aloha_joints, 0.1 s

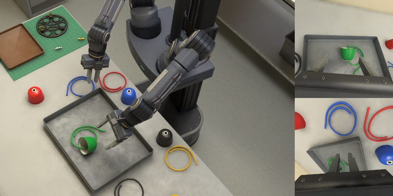R joints -60 45 -26 90 6 39 128, 465 132 127, 28 25 -93, -96 9 -27, 22. L joints 46 18 19 95 15 32 -43, 537 418 142, 63 -18 -76, -3 -98 22, 85. Torso joints 487. Camera 835 1185 1630, -30 -48 -83, -89 45 6
[0.797, 0.315, 0.334, 1.659, 0.254, 0.550, -0.759, 0.77, -1.046, 0.788, -0.462, 1.562, 0.102, 0.686, 2.237, 0.20, 0.487]

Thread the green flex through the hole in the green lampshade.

[0.912, 0.248, 0.353, 1.638, 0.326, 0.668, -0.864, 0.77, -1.056, 0.720, -0.480, 1.596, 0.086, 0.720, 2.225, 0.20, 0.487]
